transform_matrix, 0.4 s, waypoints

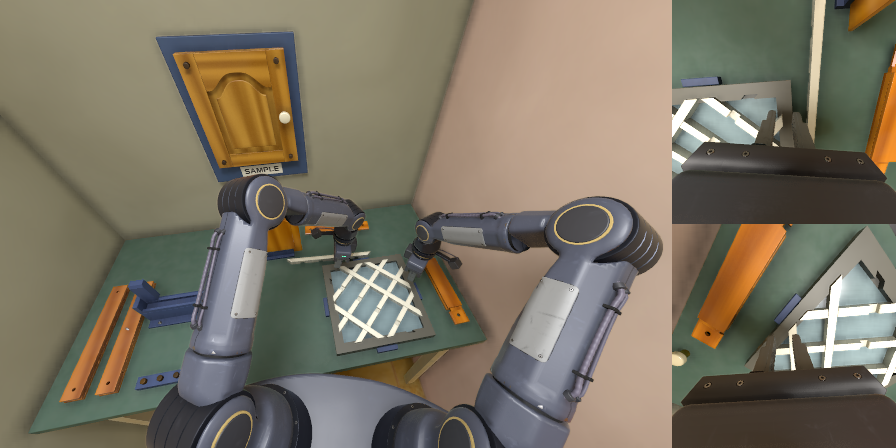R 499 -194 75, 0 0 -100, -88 48 0, 23. L 533 55 59, -2 15 -99, 99 13 0, 23. Base. Camera 53 7 770, 67 7 -74, 11 -99 0
right matrix: -0.477 -0.879 0.004 0.499 -0.879 0.477 0.002 -0.194 -0.004 -0.002 -1.000 0.075; gripper: 0.023
left matrix: -0.124 0.992 -0.023 0.533 0.981 0.126 0.147 0.055 0.148 -0.004 -0.989 0.059; gripper: 0.023
base: 0.000 0.000 0.000

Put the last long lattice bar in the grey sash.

right matrix: -0.479 -0.878 -0.003 0.484 -0.878 0.478 0.008 -0.241 -0.006 0.007 -1.000 0.082
left matrix: -0.215 0.975 -0.050 0.578 0.954 0.221 0.203 0.079 0.209 -0.004 -0.978 0.050
